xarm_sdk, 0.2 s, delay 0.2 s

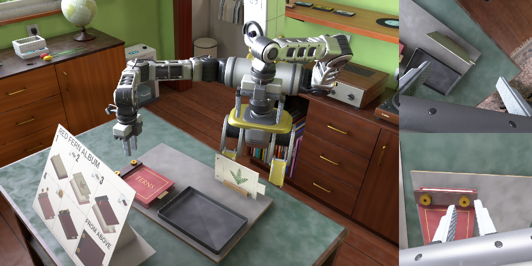R 482 -395 949, 0 0 -100, -99 12 0, 30. L 465 36 1151, 0 0 -100, 0 100 0, 110. Base. Camera 1416 117 1718, -80 -22 -56, -27 96 1
right.set_servo_cartesian([482.0, -395.5, 948.6, -179.8, 0.1, -97.0])
right.set_gripper_position(232)
left.set_servo_cartesian([464.8, 35.6, 1151.2, -180.0, 0.0, -179.9])
left.set_gripper_position(850)
base.move(0.0, 0.0, 0.0)

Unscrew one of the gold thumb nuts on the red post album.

right.set_servo_cartesian([482.0, -395.3, 942.3, -180.1, -0.1, -131.3])
left.set_servo_cartesian([464.8, 35.5, 1151.2, -180.0, 0.0, -179.9])
